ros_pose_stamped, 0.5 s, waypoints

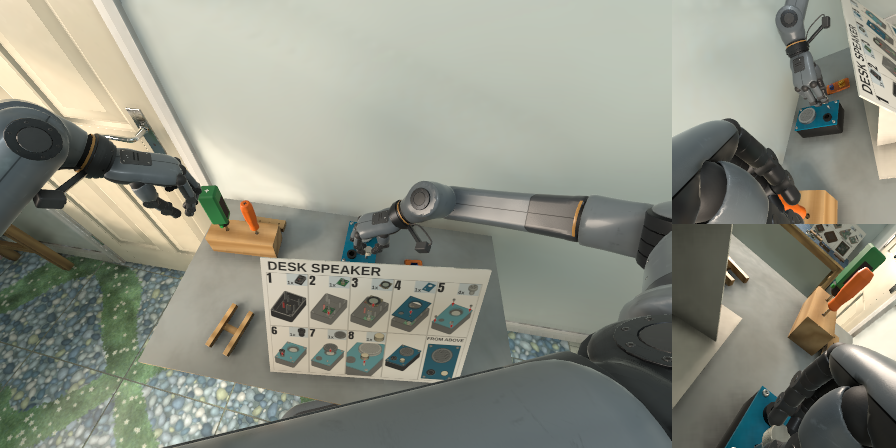R 474 -170 99, 0 0 -100, 36 93 0, 11, tips 17 32 123, 25 60 125, 6 59 125, -13 42 57. L 506 202 314, 0 0 -100, -25 97 0, 5, tips 17 -36 124, 24 -58 125, 6 -58 124, -13 -40 67. Base. Head -11 54. Camera 121 -14 733, 57 -12 -81, -20 -98 0
right_pose: {position: {x: 0.4740, y: -0.1703, z: 0.0994}, orientation: {x: 0.184, y: 0.983, z: -0.001, w: 0.002}}
right_gripper: {position: 0.0114}
right_thumb: {thumb_x: 0.0171, thumb_y: 0.0317, thumb_z: 0.1233}
right_index: {index_x: 0.0246, index_y: 0.0597, index_z: 0.1247}
right_middle: {middle_x: 0.0056, middle_y: 0.0595, middle_z: 0.1246}
right_ring: {ring_x: -0.0135, ring_y: 0.0422, ring_z: 0.0567}
left_pose: {position: {x: 0.5065, y: 0.2018, z: 0.3144}, orientation: {x: 0.127, y: -0.992, z: -0.001, w: 0.002}}
left_gripper: {position: 0.0050}
left_thumb: {thumb_x: 0.0170, thumb_y: -0.0363, thumb_z: 0.1238}
left_index: {index_x: 0.0245, index_y: -0.0579, index_z: 0.1248}
left_middle: {middle_x: 0.0056, middle_y: -0.0576, middle_z: 0.1243}
left_ring: {ring_x: -0.0131, ring_y: -0.0405, ring_z: 0.0667}
base: {forward: 0.0000, left: 0.0000, turn_left: 0.000}
head: {pan: -0.200, tilt: 0.948}

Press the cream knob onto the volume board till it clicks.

right_pose: {position: {x: 0.4739, y: -0.1695, z: 0.0873}, orientation: {x: 0.180, y: 0.984, z: -0.001, w: 0.001}}
right_gripper: {position: 0.0000}
right_thumb: {thumb_x: 0.0192, thumb_y: 0.0589, thumb_z: 0.1132}
right_index: {index_x: 0.0236, index_y: 0.0458, index_z: 0.1187}
right_middle: {middle_x: 0.0056, middle_y: 0.0465, middle_z: 0.1186}
right_ring: {ring_x: -0.0134, ring_y: 0.0427, ring_z: 0.0566}
left_pose: {position: {x: 0.5066, y: 0.2018, z: 0.3143}, orientation: {x: 0.127, y: -0.992, z: -0.002, w: 0.003}}
left_gripper: {position: 0.0053}
left_thumb: {thumb_x: 0.0170, thumb_y: -0.0360, thumb_z: 0.1238}
left_index: {index_x: 0.0243, index_y: -0.0581, index_z: 0.1247}
left_middle: {middle_x: 0.0056, middle_y: -0.0577, middle_z: 0.1247}
left_ring: {ring_x: -0.0135, ring_y: -0.0404, ring_z: 0.0668}
base: {forward: 0.0000, left: 0.0000, turn_left: 0.001}
head: {pan: -0.198, tilt: 0.947}
